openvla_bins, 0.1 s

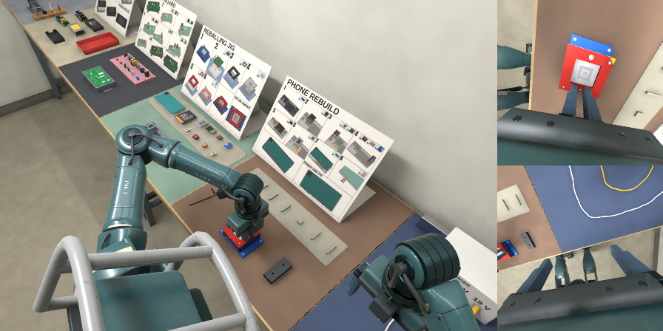R 232 268 600, -1 68 73, 59 60 -55, 110. L -2 198 961, -1 68 73, 74 -49 46, 12. Base. Camera 890, 1 -68 -73

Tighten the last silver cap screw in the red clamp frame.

128 128 128 128 128 128 255 128 128 128 128 97 95 29 128 128 128
